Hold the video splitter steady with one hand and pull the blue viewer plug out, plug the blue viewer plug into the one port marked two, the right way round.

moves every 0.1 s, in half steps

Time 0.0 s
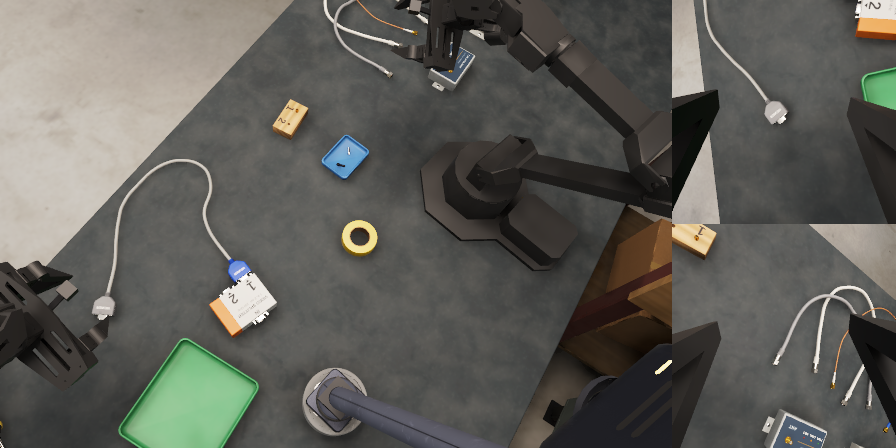C567 R541680408451578539506458591066 L437680293518586548570524432066

R499492502502500501482 L501486503504500501474
R494492498502496501500 L503486502
R490494491503492499500 L507488504504500498500
R478496475502478497500 L515492506
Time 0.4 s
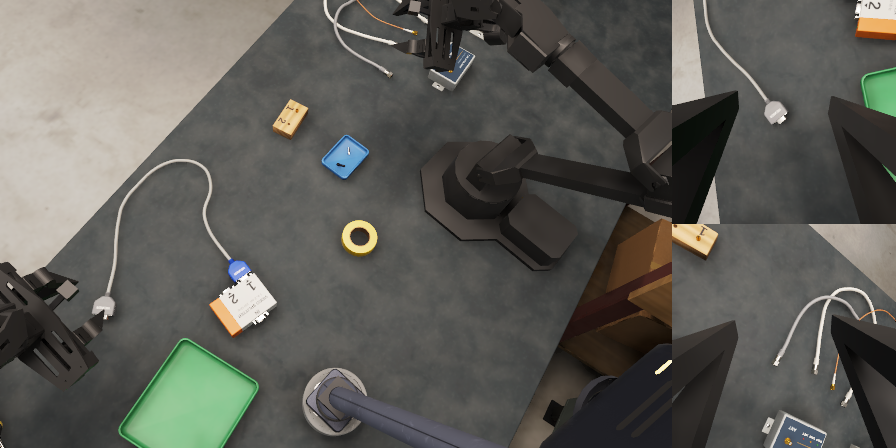C567 R540680407451578539504458591048 L437680293518586548570523432042

R465500459503464492500 L526498508505500496500
R451504440502446487500 L539506510504498493500
R436506420502430482500 L551514510503498492500
R421508399501416477500 L560522511501498488500
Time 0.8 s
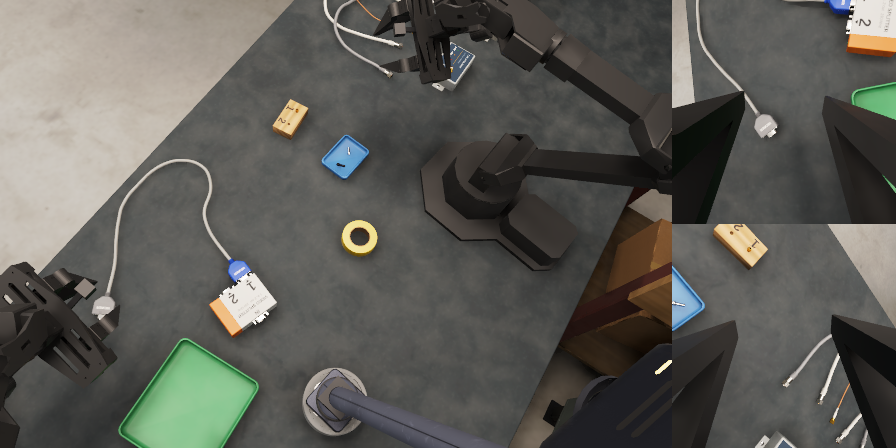C567 R533682397449582523472458586048 L443682294520585549572522434040

R410514383501404474500 L569528513501498488500
R405518373500398471500 L573534513499498487500
R404520370501396469500 L578538514499496487500
R403522369500400471500 L578540514499496487500
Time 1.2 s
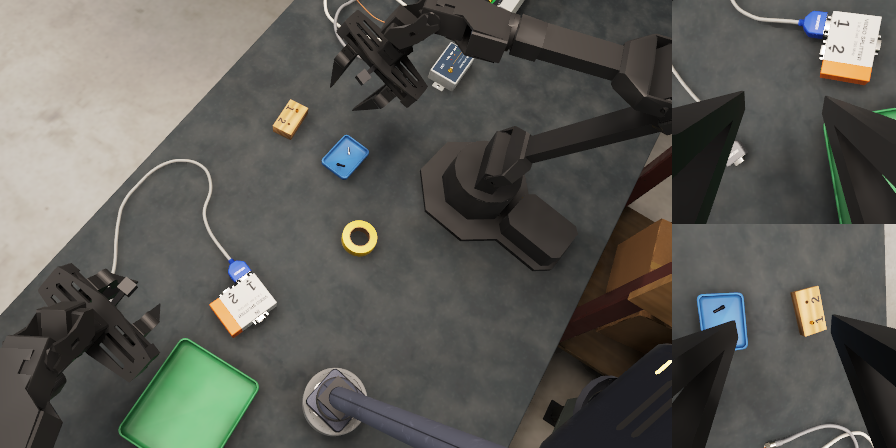C567 R518687377459591496423468555048 L455688296525584549574516435040

R403524369500402471500 L575542514499496487500
R400526370498406474500 L573544513499496487500
R400530370498410477500 L570546514499494487500
R402536371496414481500 L569548513498492489500
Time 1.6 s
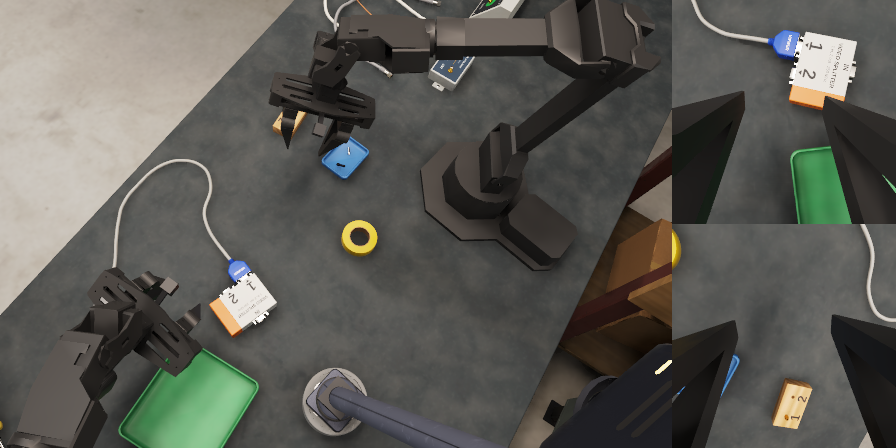C567 R503693356481596480402482506048 L466696298529583548577510437040

R405542373497418483500 L567550512496492488500
R408550375496424485500 L564554512495492489500
R413556379495430487500 L563554511497492491500
R419562387493438488500 L558552510497492491500
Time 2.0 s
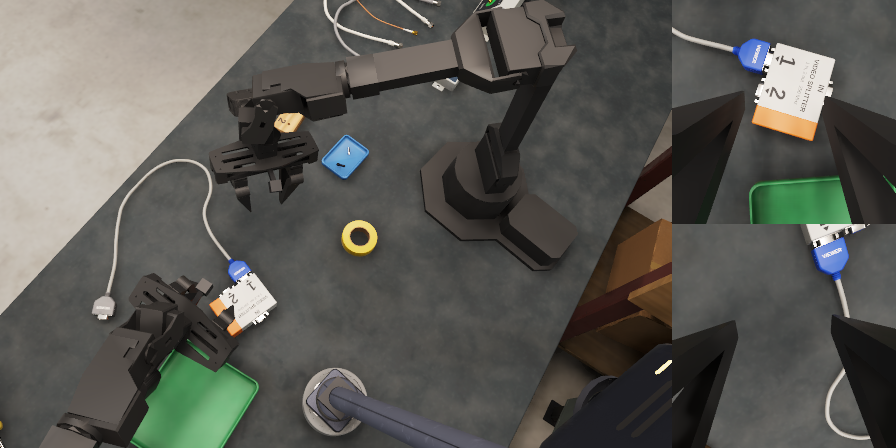C567 R489703336502597474407492463048 L476706300531583546580503441040

R426566402492446490500 L554550510498494492500
R437566419492456490500 L545546509499496494500
R452564436494466491500 L538540509499496494500
R464556454494476491500 L530532509
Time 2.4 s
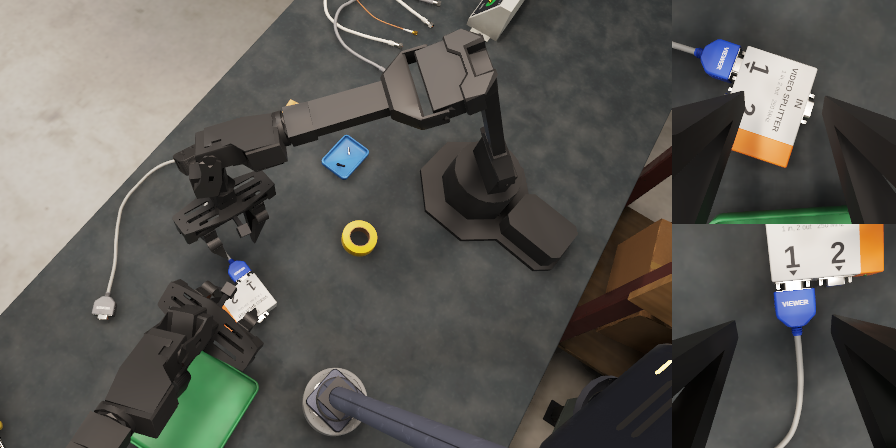C567 R480716324515595473419497442048 L483714301532583545582500442040

R473548465496484492500 L526524508
R482534476494490494500 L520514509502498497500
R487520484496494495500 L516504508
R491506489 L512498508
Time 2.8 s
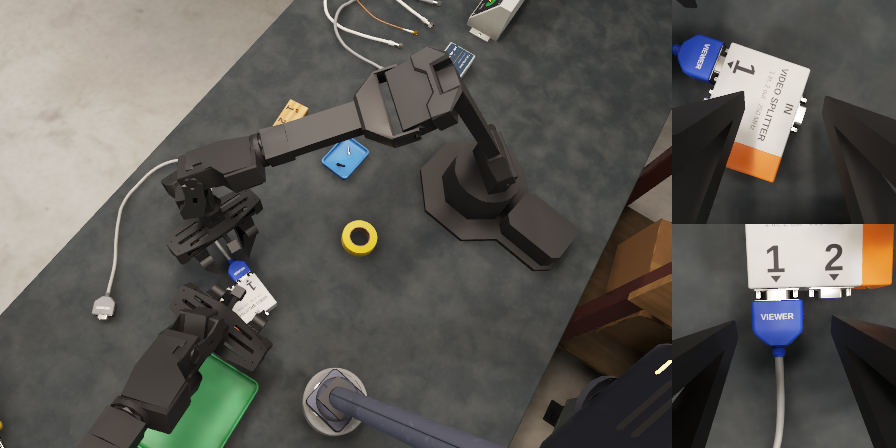C567 R478724321522594473422500437048 L485719301532583545582499443040

hold
hold
hold
L507488507504498498460
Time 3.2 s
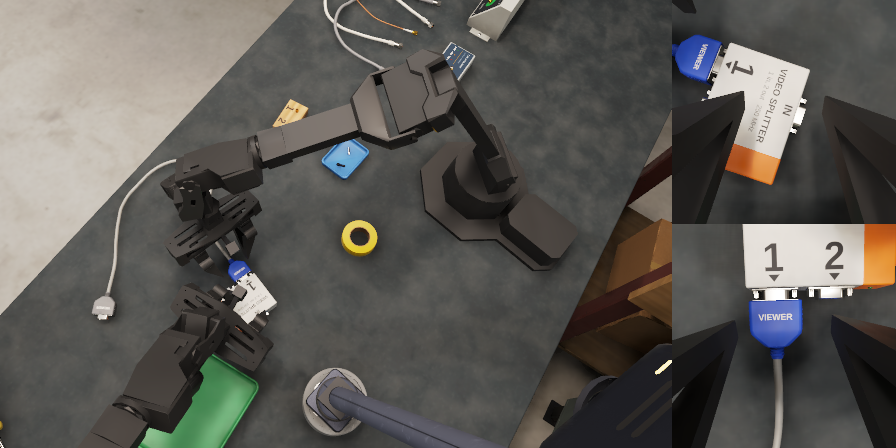C567 R478724321523594473422501437048 L486719301532583545582499443038

R497484493499500504500 L510492514
R502482494500500507500 L514498519503500499500
R506490494 L519504530
R508498496503502507500 L521510536502502497500
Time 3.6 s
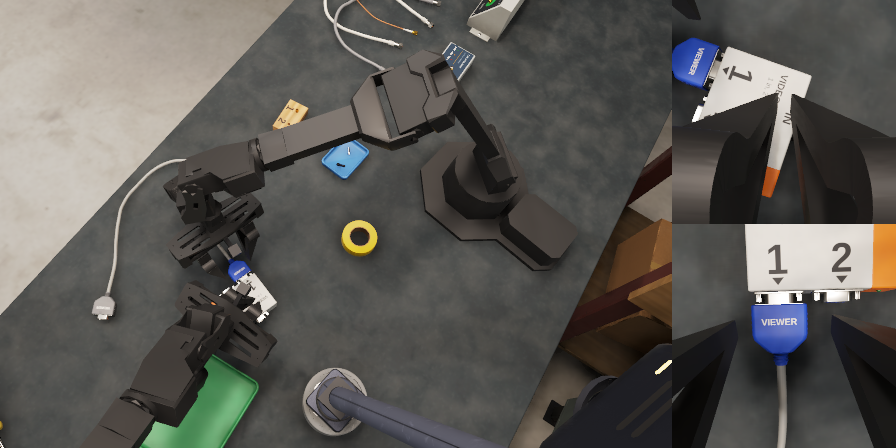C567 R479726321523594474422502437048 L487721303532584545582499443002

R508506496501502506500 L523516537
R505514496502504504500 L521520536502500497500
R502516497502502504500 L516518533
R501514498502502504500 L512516525
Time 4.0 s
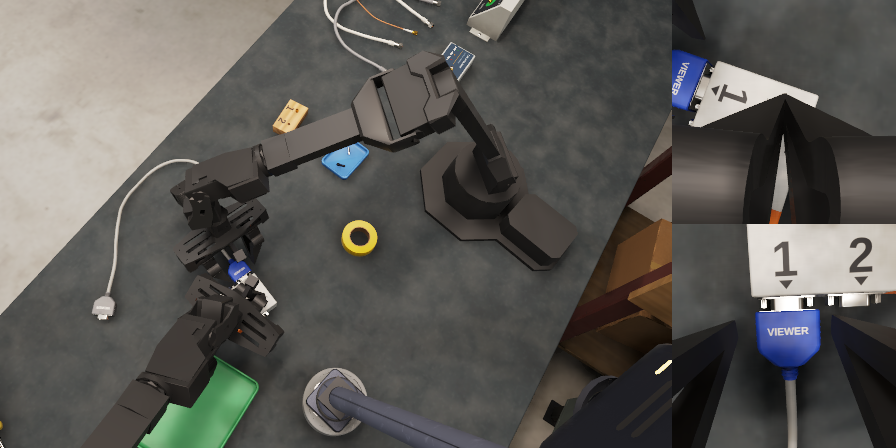C567 R480730320522594475421503439048 L489727307532584543582498443000

R499512497 L508510517
R499512497502502501500 L505506511504500498500
L501506503500500500500
R499502497 L497510493497500501500
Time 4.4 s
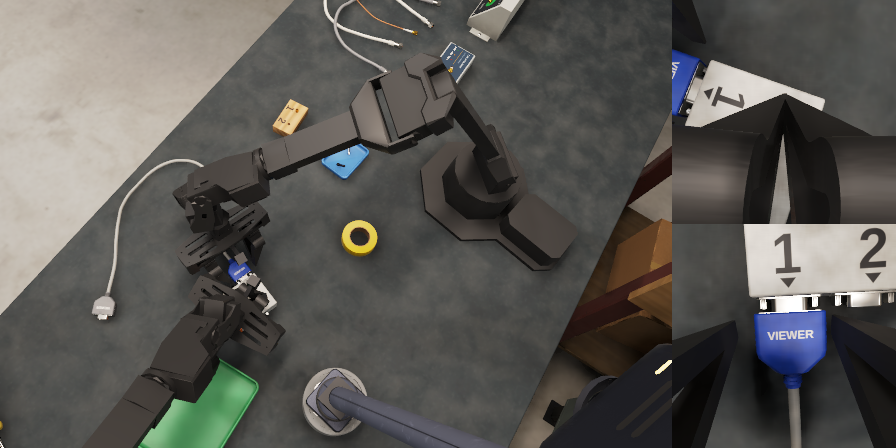C567 R481733321523594476421503439048 L489730308533584543582497443000

L496508492496500502500
hold
hold
R492484497497502508500 L493522481491502503500
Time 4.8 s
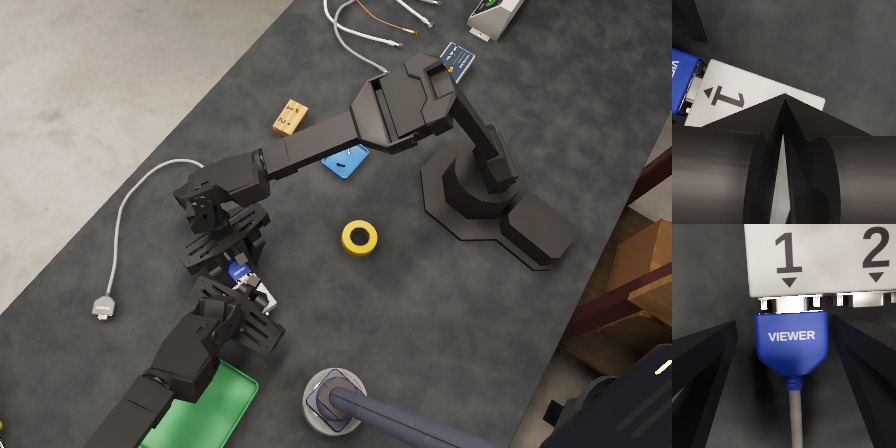C567 R481733321523594476421503439048 L489730308532584543582497443000

R488476497493504510500 L490536469487504505500
R486472495492504512500 L488552458481504507500
R485468497492504512460 L484564448477504509500
R487466498495502511460 L484570446476504510500
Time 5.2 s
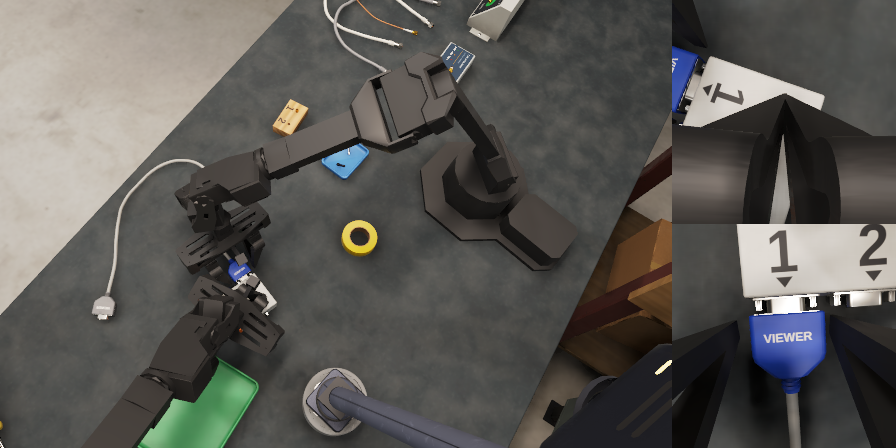C567 R480734320521594473420501441042 L489730307533584543582497443000

R488468499496502509460 L482574442473504511500
R489468498496500509463 L482576442
L483576443
hold
R491468499497500508500 L483576443476504510500
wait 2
R480476518499504509500 L489574442476506510500
R471484536502508508500 L495572439476508510500
R463484555503512509500 L501570438
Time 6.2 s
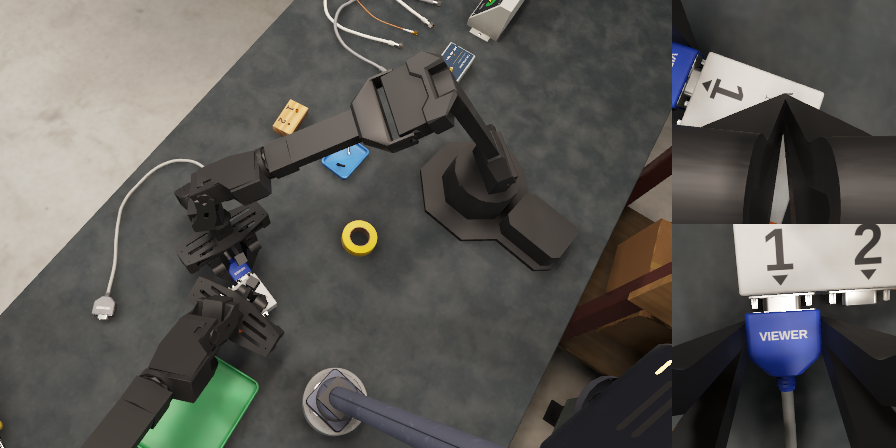C567 R480734320520594473419500441033 L489730307533585542582497443000

R455484573502516511500 L505568436477508509500
R450484585504518512500 L508566438
R447484597505520513500 L511566437479510510500
R443484602505522513500
R443484606505524513500 L514566437
R442484608
hold
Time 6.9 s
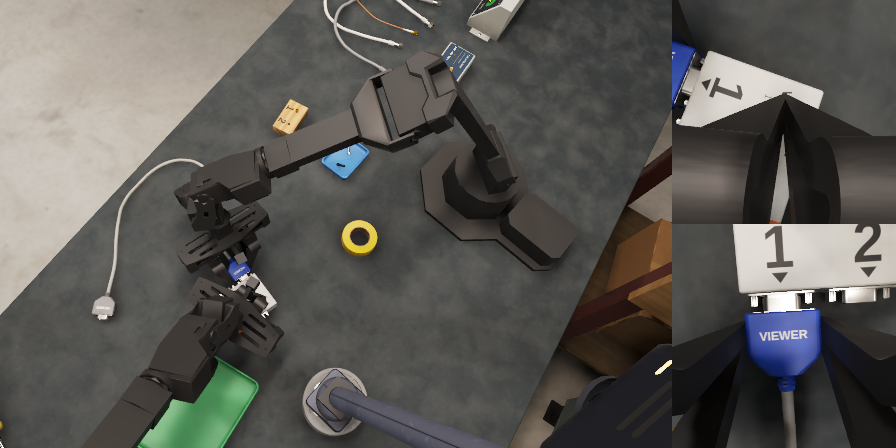C567 R480734320520594473419500441033 L489730307533585542582497443000

hold
hold
hold
hold
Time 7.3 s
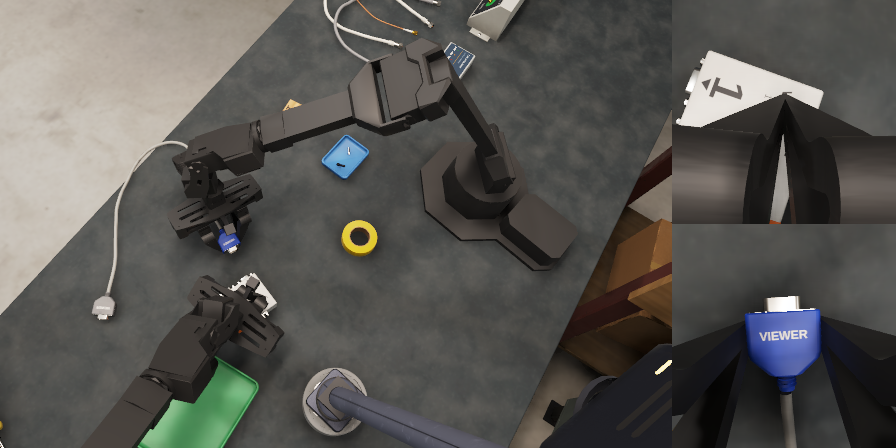C567 R474734335514595474413499450033 L489730307533585542582497443000

hold
R490482486
hold
L513564439
R487484494 L506552451484506506500
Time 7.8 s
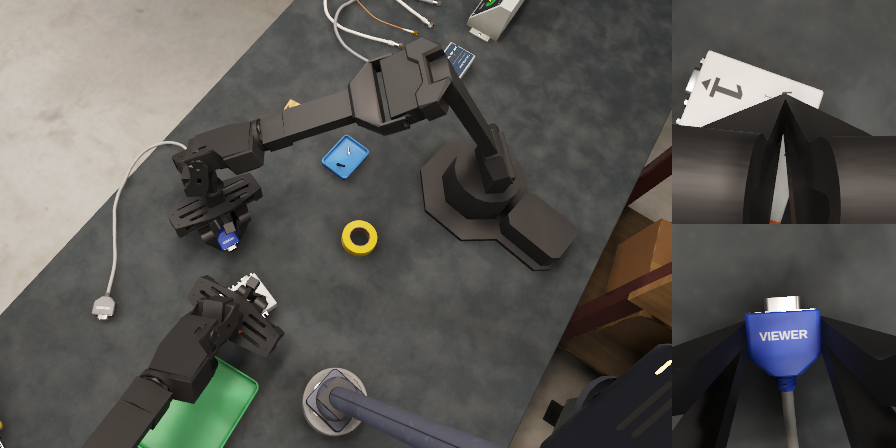C567 R474734334514595474414499449033 L489730307533585542582497443000

R485484490499500504500 L497534469492502504500
R480484484498498503500 L497508483499500502500
R475486476498496503500 L502480497506500499500
R471486468497494501500 L497468498507498497500
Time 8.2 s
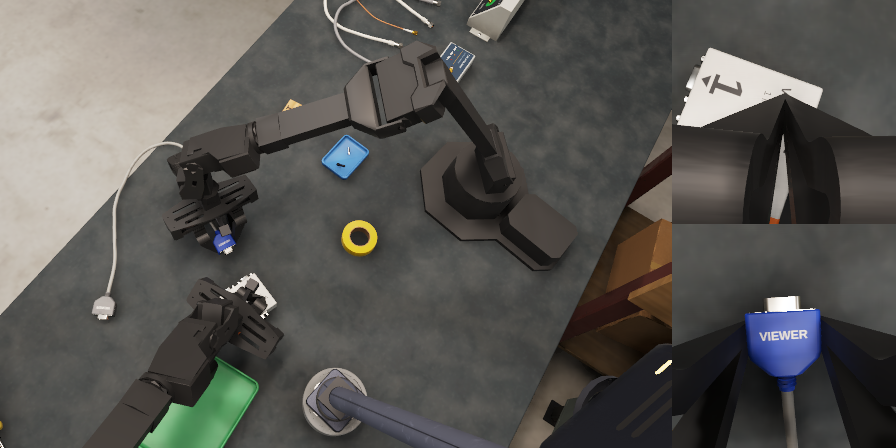C567 R472734332514595474414499448033 L489730306532584543582497443000

R468484459496494502500 L486464495
R470484451494494501500 L473464489508498496500
R477484445494494501500 L466466486
R486484445497494501500 L466470489
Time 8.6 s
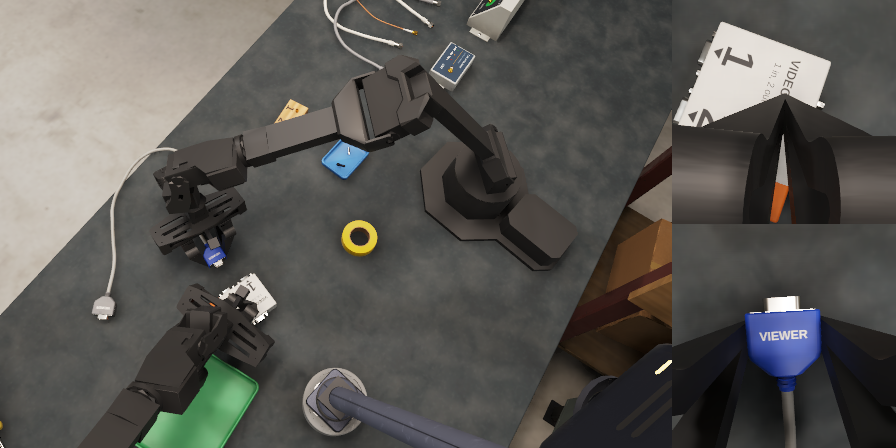C567 R469734325516595473416499446033 L485729303533584543582497443000

R494484448497492501500 L473476489
R501480452 L483498482500500500500
R505476460497494505500 L489524471491502503500
R504474469 L491542460484504506500
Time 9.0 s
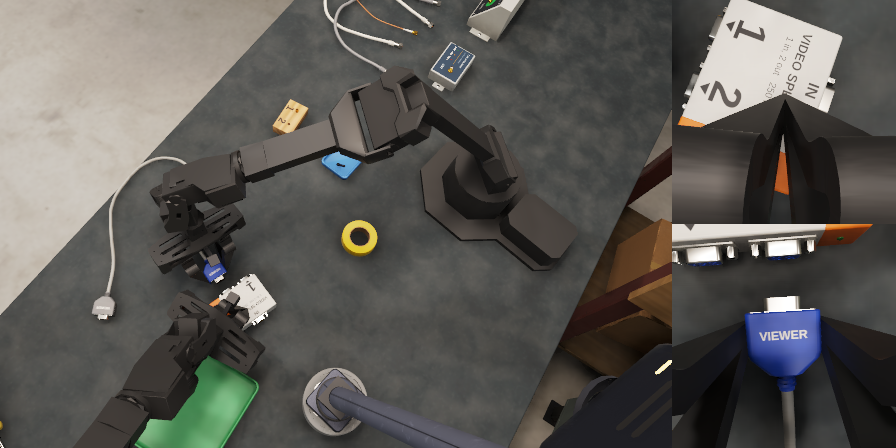C567 R470734319519595473418500442033 L482730301533584543582497443000

R502474475497498505500 L489556452478506507500
R501470481 L488564446476506508500
R498470484 L488568443476506508500
L488570443
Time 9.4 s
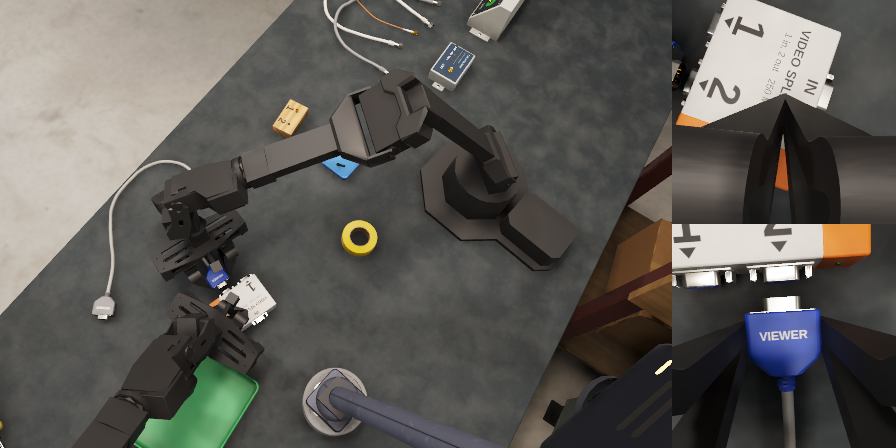C567 R471734317519594473419500442033 L482730301533584542582496443000

L488570443474506509500
hold
L488570443
hold
R497470491
R500470486497498505500
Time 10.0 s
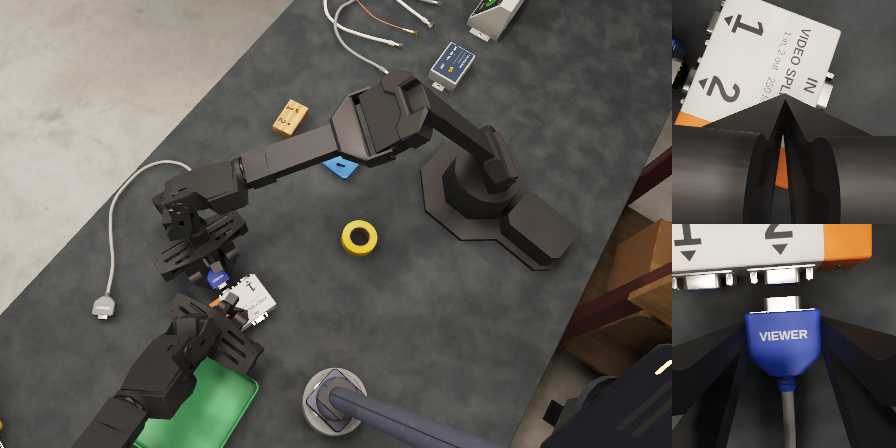C567 R471734317520594473419500442033 L482730300533585542582496443000

R501468484
hold
R499466487
hold
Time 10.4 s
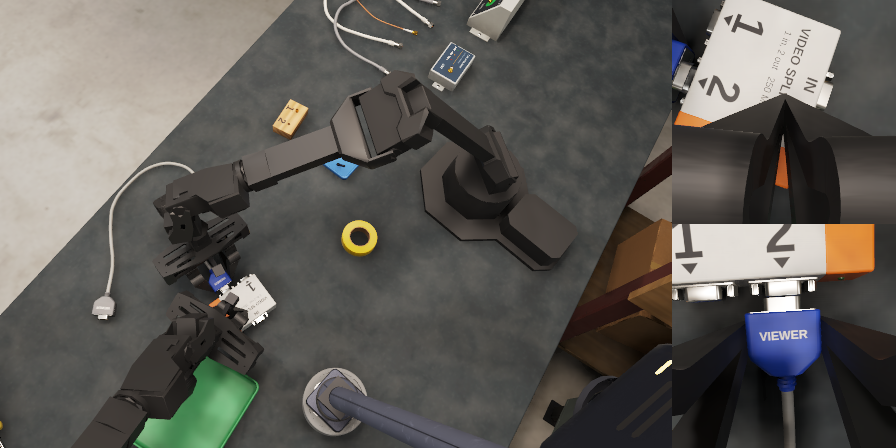C567 R472735316520594473419501441033 L482730300533585542582496443000

hold
R488460497496502509500
R481456499
R480454501
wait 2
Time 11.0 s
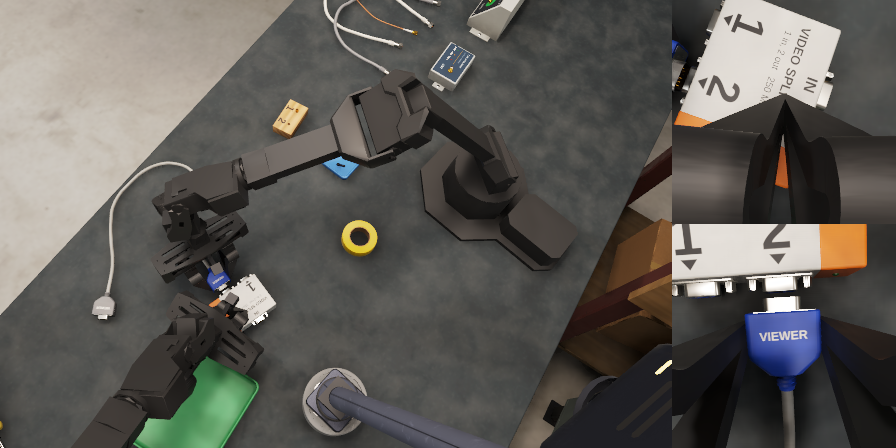C567 R471734316520594473419500442033 L482730300533585542582496443000

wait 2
R493464493497500508500
R498464489
R499466487
hold
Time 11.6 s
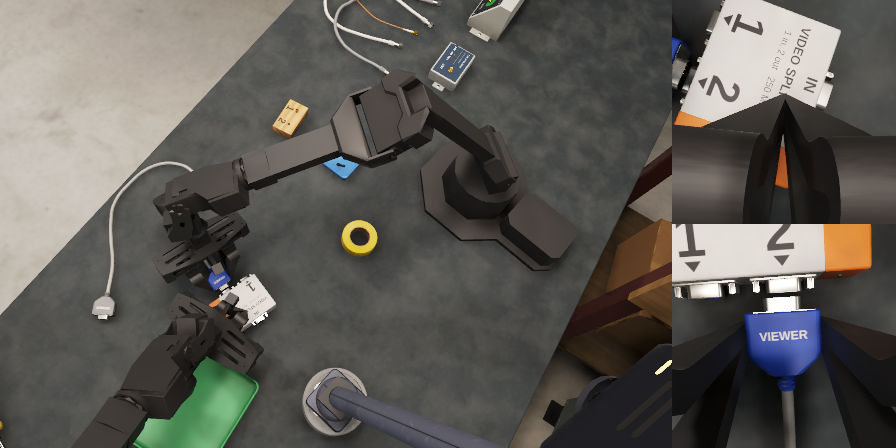C567 R472734316520594473419500442033 L482730300533585542582496443000

R495464487497500508500
R492480497498500506500 L503484507504500498510
L503484507504500498505
hold
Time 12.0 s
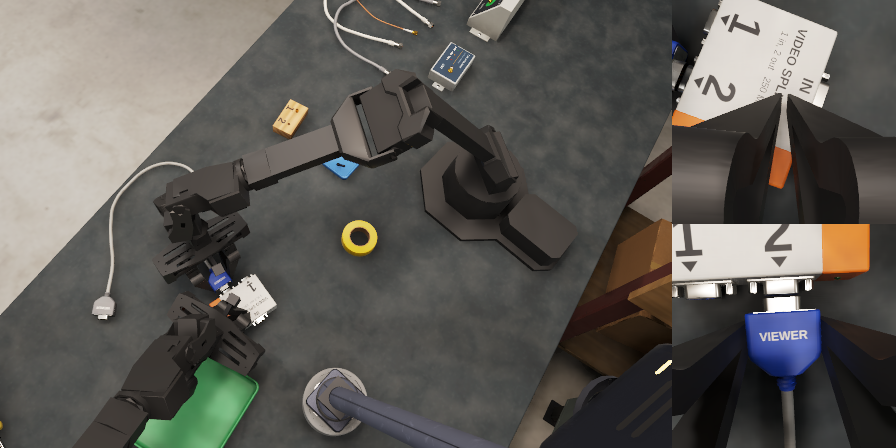C567 R472734316520594473419501442033 L483730300534585541582496442000

hold
L499484509
R492476497
R494470494498502506500
R494464491497502508500
R495462489
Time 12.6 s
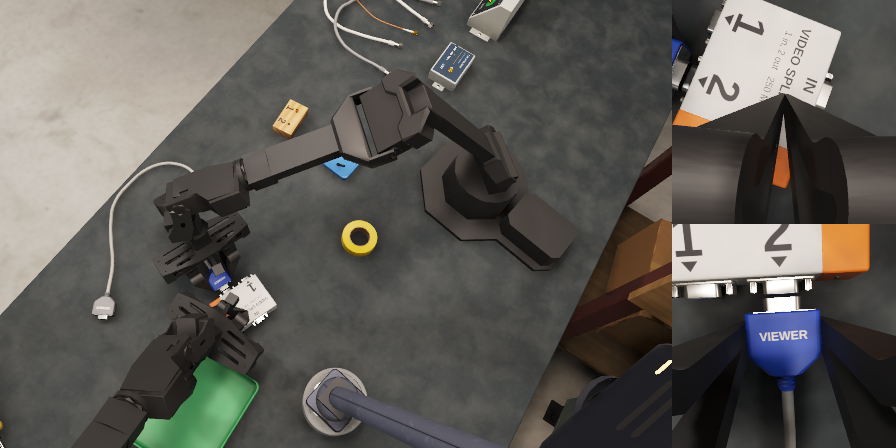C567 R472734316520594473418501442033 L482730300533585542582496443000

hold
R495462489
hold
hold
R495460489496502509500
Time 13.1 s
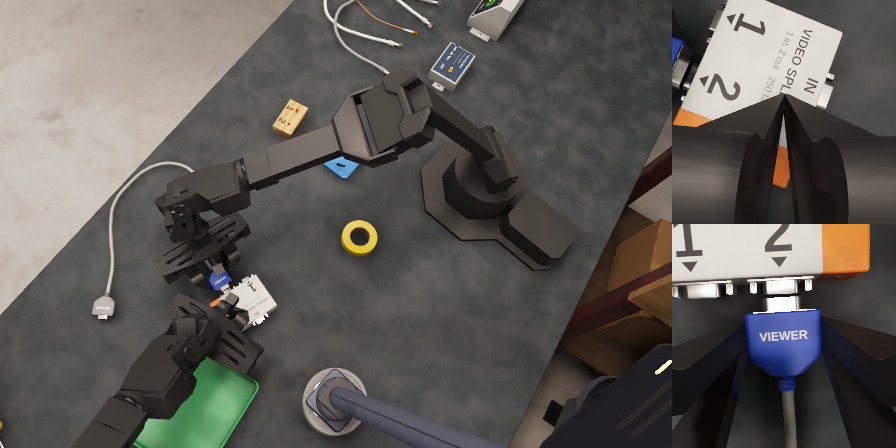C567 R472734316520594473418501443033 L482730300533585542582496443000

R496460488
hold
R495460487
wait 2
R495458487494502508500
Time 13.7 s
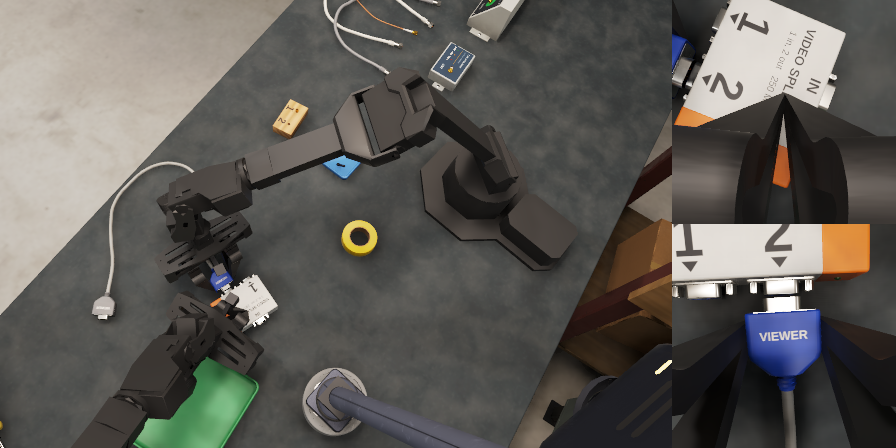C567 R473734316520594473417501444033 L482730300533585542582496443000

R496458485
R496458485496504509500
hold
hold
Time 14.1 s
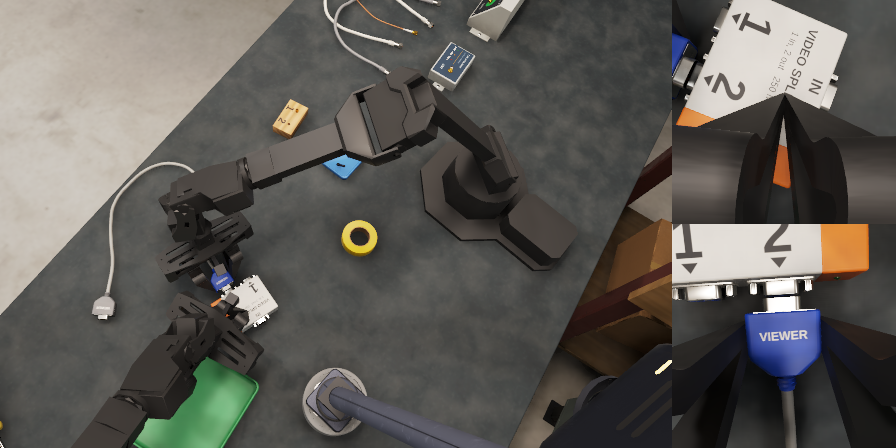C567 R473734316519594472416501445033 L482730300533585542582496443000

R492456487 L500506493500500500500
R489452488496498509500 L497526479493502503500
R486450488 L495540468488504504500
L494550459484504506500
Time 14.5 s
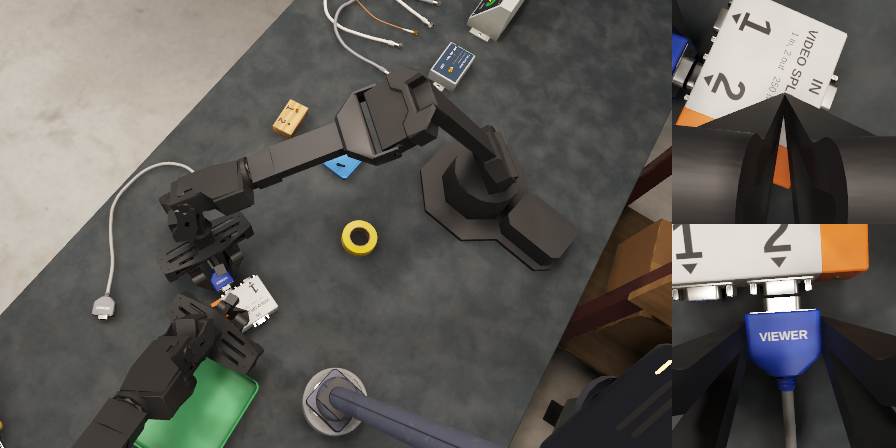C567 R473733316519594472416501445033 L482730300534584542582496443000

R485450490498498511500 L493556454481504507500
L491560453
L490560450
hold
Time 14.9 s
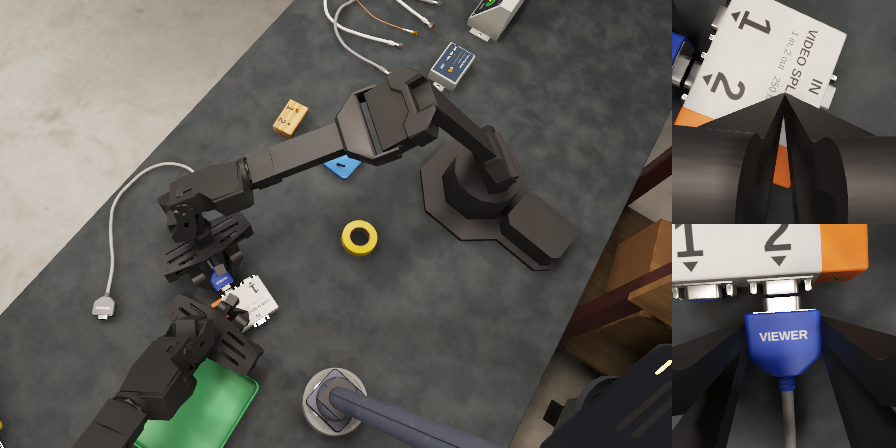C567 R473733315519594473417501444033 L482730300534584542582496443000

L489560452478504507500
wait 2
R490456479495498511500 L486560457480504508500
R498456467493494510500 L484558460481502507500
R504456452494492508500 L479558464
R514456437493488507500 L475556469483500508500
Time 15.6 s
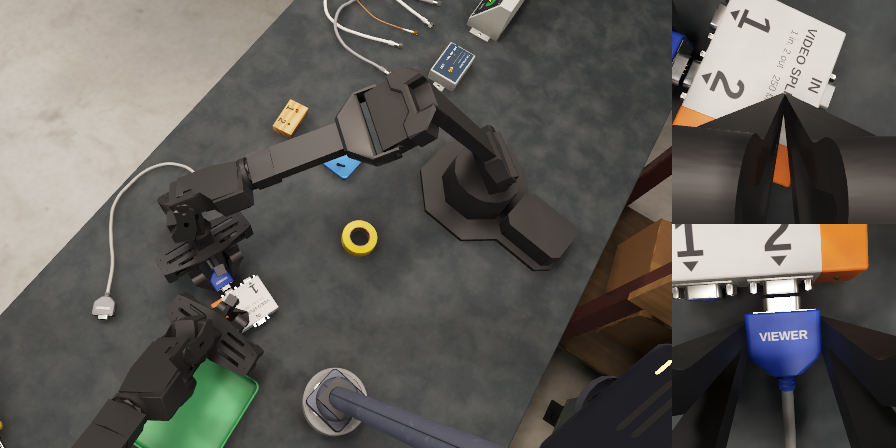C567 R473733315519594473417501444033 L482730300534584542582495443000

R524458422491486506500 L470554473483498508500
R532460410489486505500 L467554478486496507500
R540464402489484505500 L463552480
R547464394489484502500 L461552483
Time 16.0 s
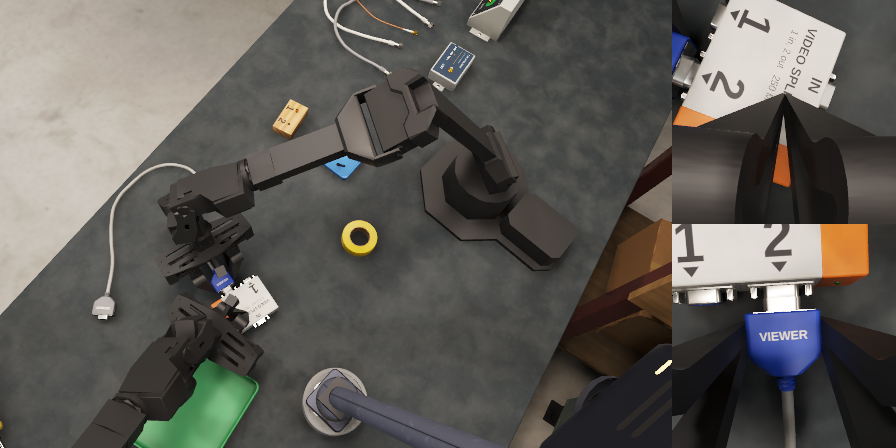C567 R473733315519594473417501444033 L482730300534584542582495443000

R548462393489490502500 L460550485486494507500
R547458392489496502500
R546456393 L458550486
R544456392488486504500 L458550486488496507500
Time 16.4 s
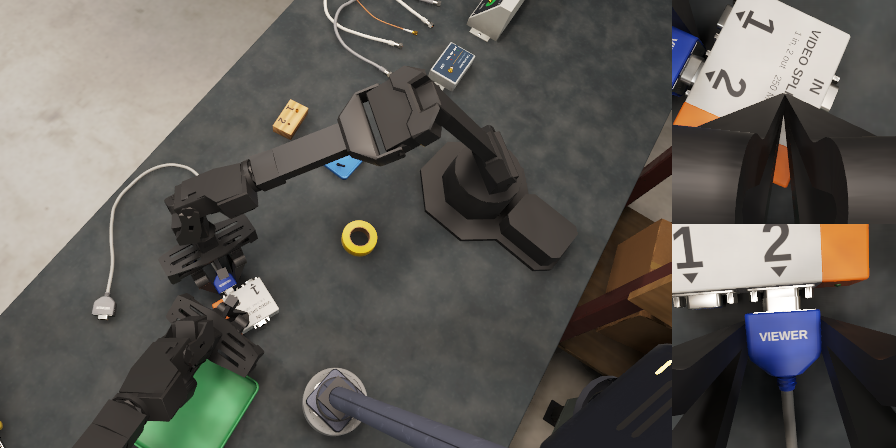C567 R474734315518594472414502449033 L482730299534584542582495443000

R542456391488470504500
R542456388488454504500
R540456387488454504500
hold
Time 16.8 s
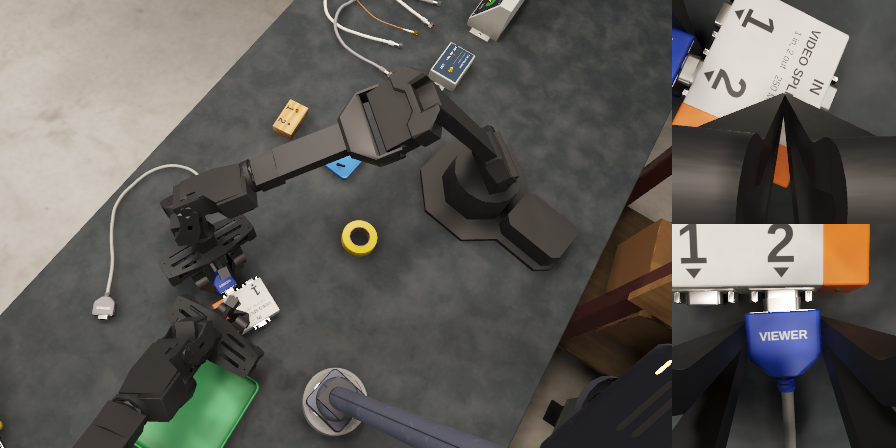C567 R474733314520594473418500442033 L483730299535584542582495442000

R543466394489482502500
R543468397489494502500
hold
R542460395491486503500
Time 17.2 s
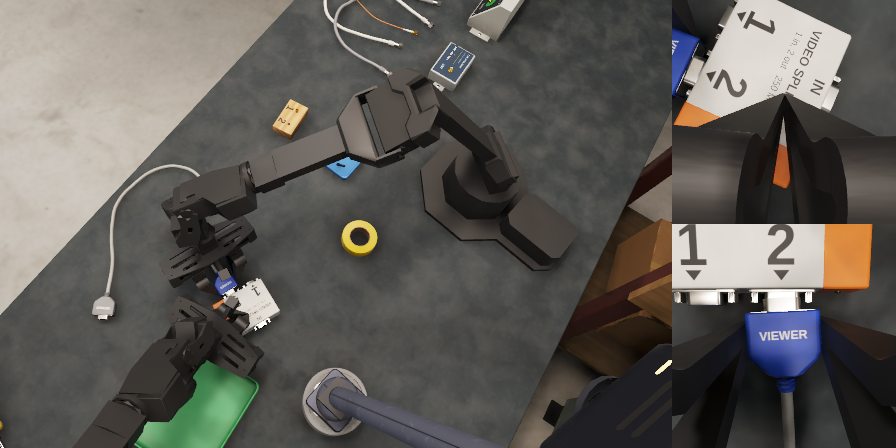C567 R475734314520594472417501444033 L483730299534584542581495442000

R539458396
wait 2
R531458412491494506500 L461550483
R524460425492504504500 L462550477486496507500
R525460423492506504500 L462550477486494507500
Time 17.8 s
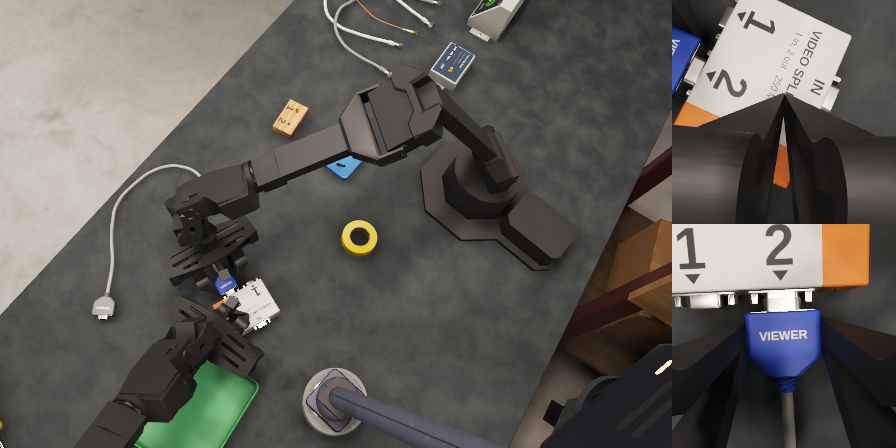C567 R475734314518594472414501448033 L483730299534584542582495442000

R530460416 L459548479
R535460405489494505500 L455548484487492508500
R541460397488488504500 L450546488490492508500
R541458393488480504500
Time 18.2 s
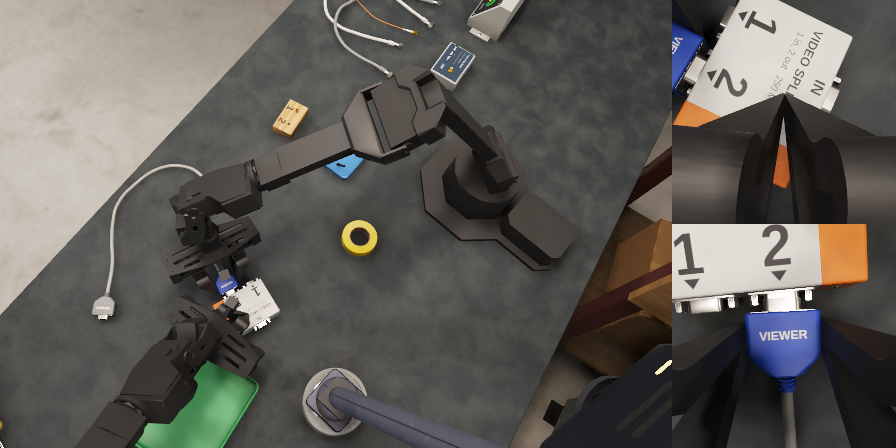C567 R475734314517594472412501452033 L483730299534584542582495443000

R541458393489474502500
R540458392489470502500
R540460392489468502500
hold
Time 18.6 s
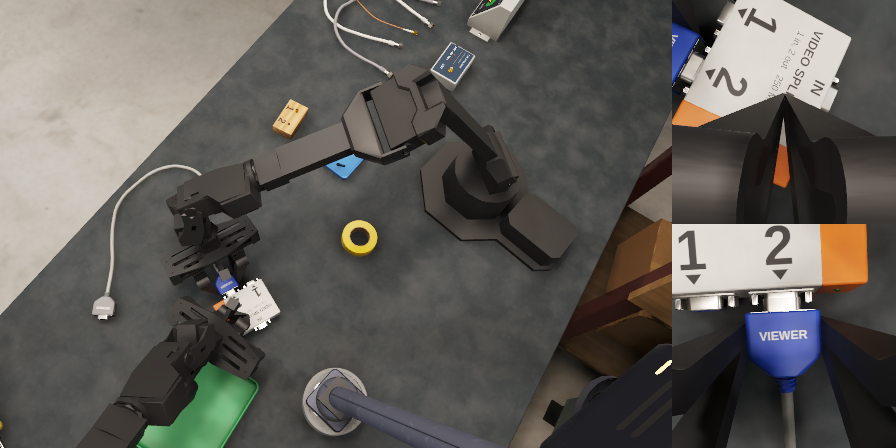C567 R475732314518594472415501448033 L483730299534584543582496443000

R540468394489480502500
R542468395491486503500
R542468395491490503500
hold
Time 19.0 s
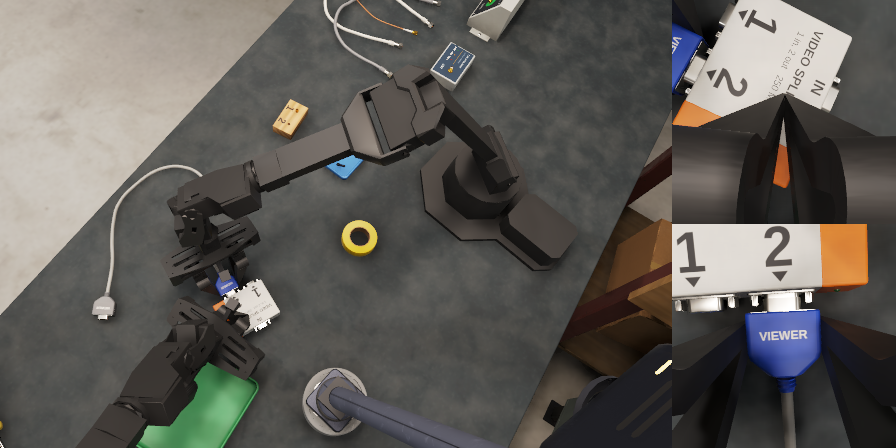C567 R475733313518594472413501450033 L483730299534584543582496443000

R541464397489484502500
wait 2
R541460397488484504500 L445548492
R541460397488486504500 L441548491487490508500
R541460397488488504500
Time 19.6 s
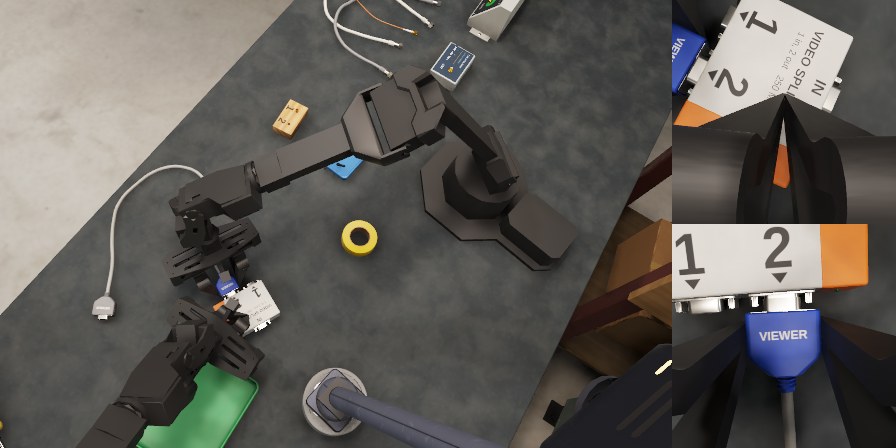C567 R475734313517594472413501451033 L483730299534584543582496443000

R543458394489486502500
R551458382489478502500
R555458376487472501500
R547458384489470502500
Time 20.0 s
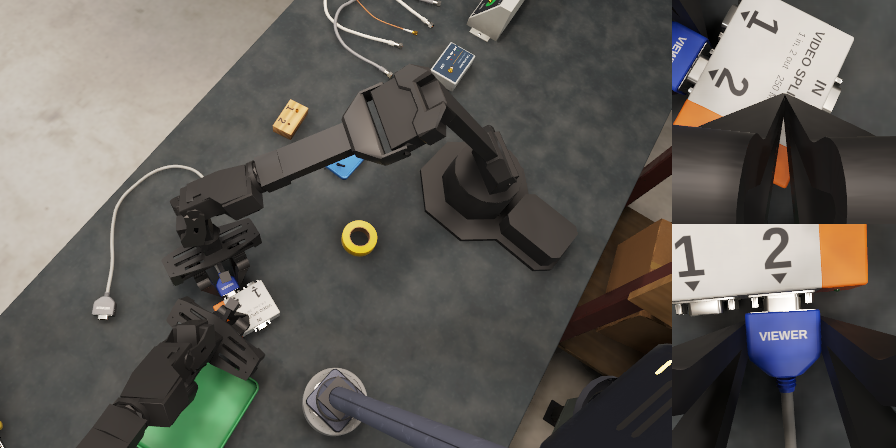C567 R476734313517594471412501452033 L483730299533584543582496444000

R539458396
R537460399489472505500
R537464399
R546466389489478502500 L438550495
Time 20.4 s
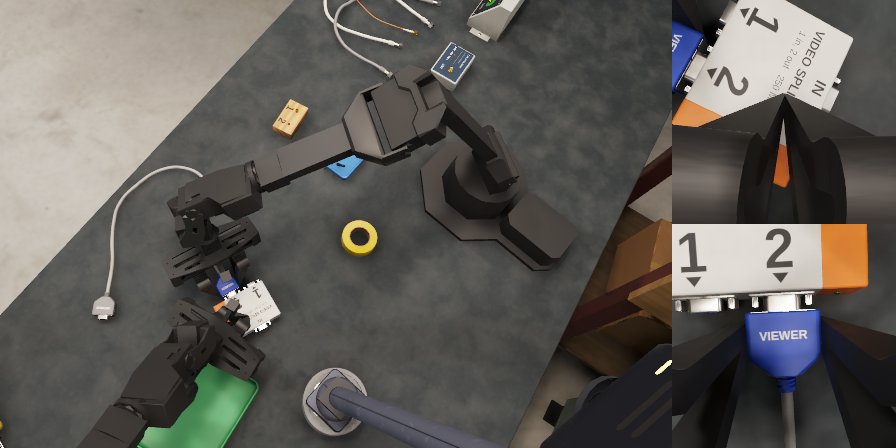C567 R476733313518594471414501449033 L483730298534584542582496443000

R553466379489480502500
R544466392491484503500
R534466407491488503500
R531464412491488503500
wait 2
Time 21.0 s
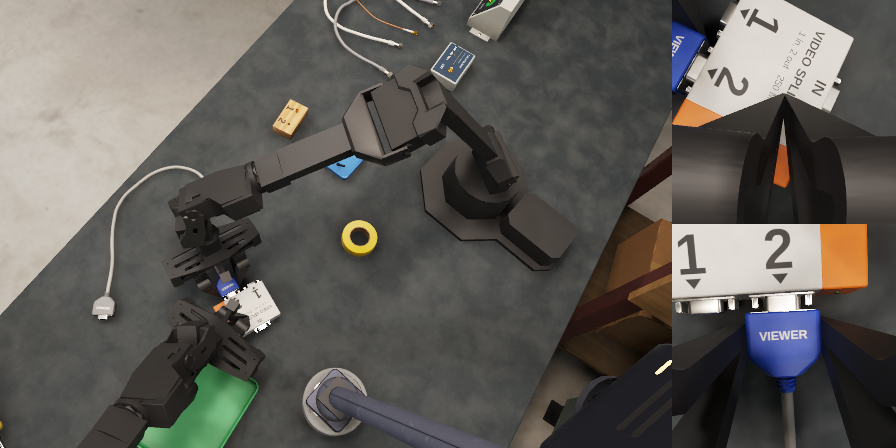C567 R476733313518594471414501450033 L483730298534584542582496443000

R524464429491490506500 L453552480486496507500
R513466448493492507500 L466556468483500508500
R496472485494500508500 L478558458480502508500
R478474519499504509500 L488558451478504507500
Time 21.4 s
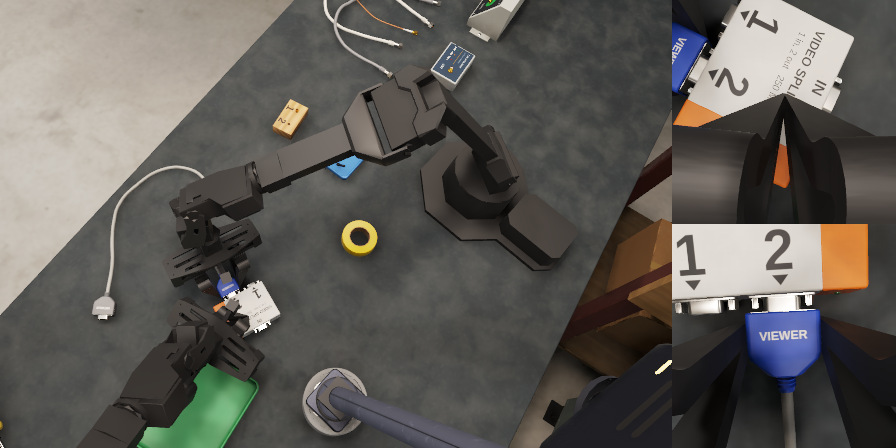C567 R476734313517594471413501450033 L483730298534584542582496443000

R473476525499506509500 L490558447
R474474528 L491558448478506507500
hold
hold
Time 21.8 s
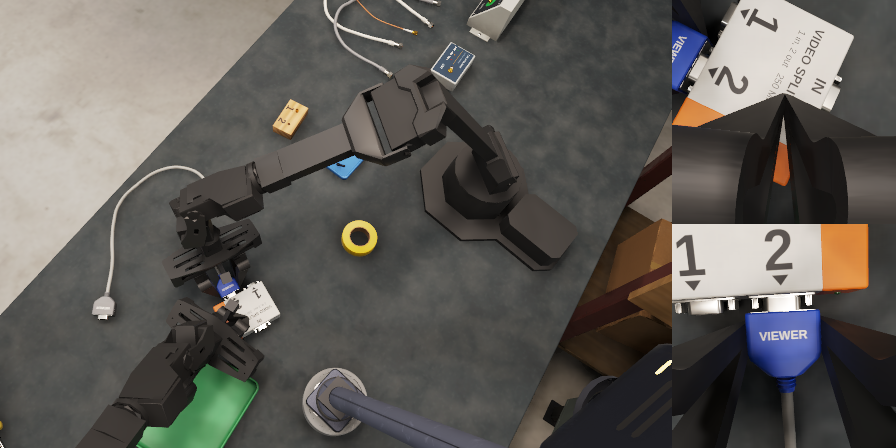C567 R476734313517594471413501450033 L482730298534584542582495443000

R481472511497504508515 L494546459482504505500
R487470498497502508500 L494534469486504503500
R489468495 L498520482490502500500
R492466487 L500504493497502501500
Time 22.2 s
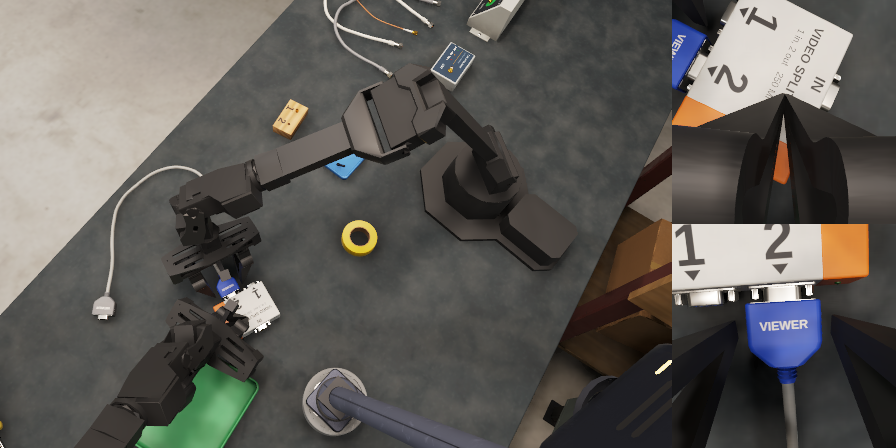C567 R475734314517594471413501451048 L482730298535584541582494443000

R489454488 L498482499501500498500
R485440494498500511500 L496460502506498499500
R483420500 L487438494
R482402505 L480416487507498497540
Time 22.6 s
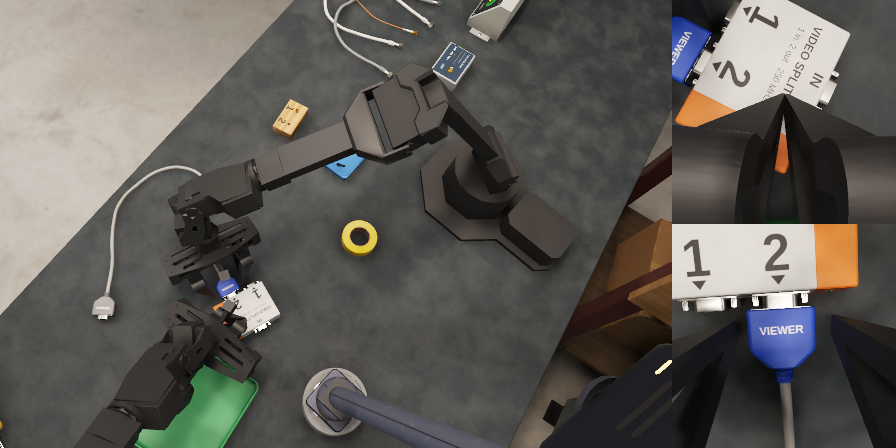C567 R475730313517594471413501451048 L482727297534585541582494443000

R481388511 L472406474
R479382517 L464406464
R476380525 L460410456
R475384529 L458414452
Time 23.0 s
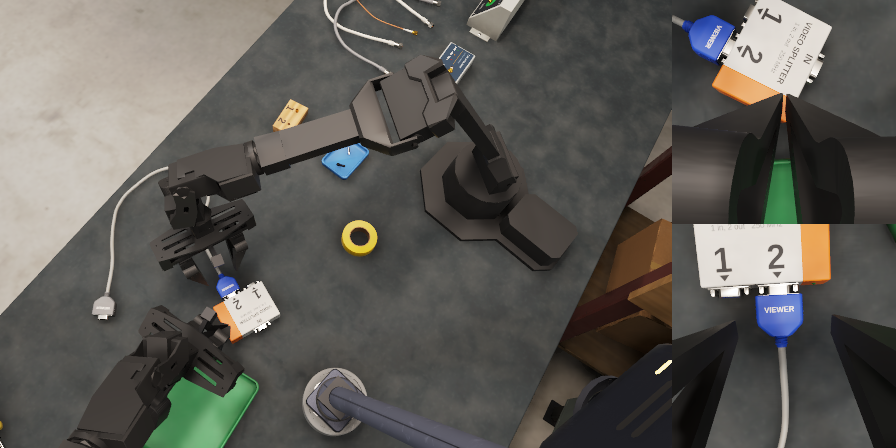C567 R473718315517594471413500451048 L476715290535584542582494443006

R477392530 L461424454506500499500
R479404527 L466434460
R484426520497502508500 L474448470
R485446514 L483460479
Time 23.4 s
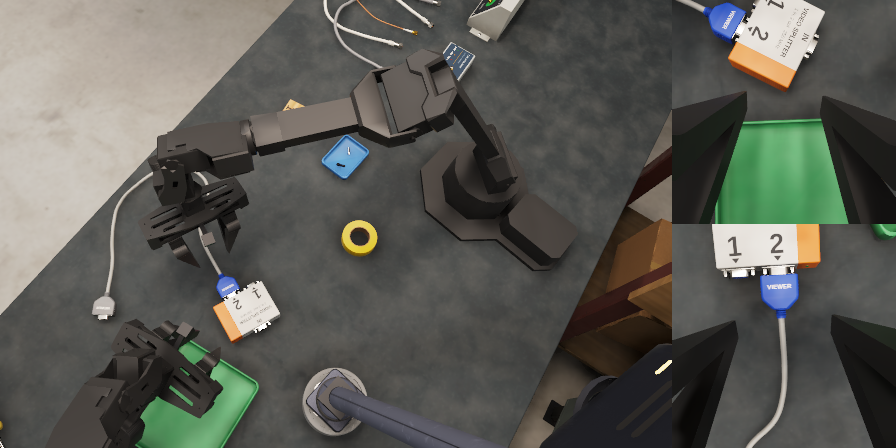C567 R471710320517594471413500451048 L471707284535584542582495443040

R490458508498500506500 L489472488504500498500
R493464503498500506500
R494470501
hold
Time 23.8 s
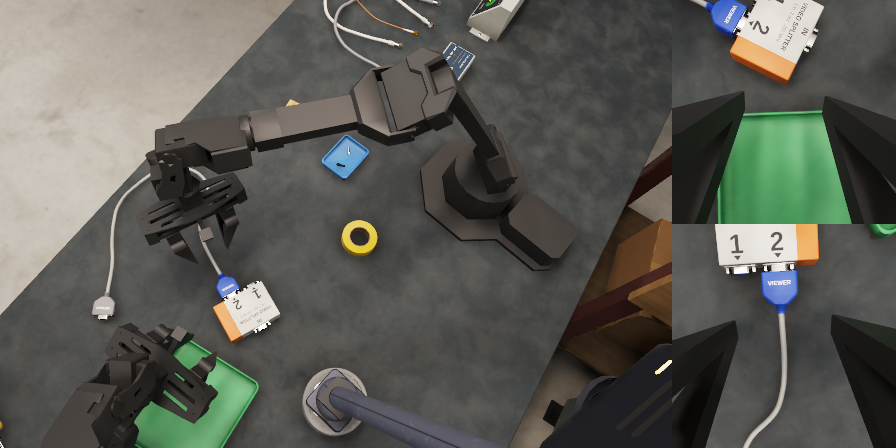C567 R471708320517594471413500451048 L470706283535584542582495443040

hold
hold
hold
hold
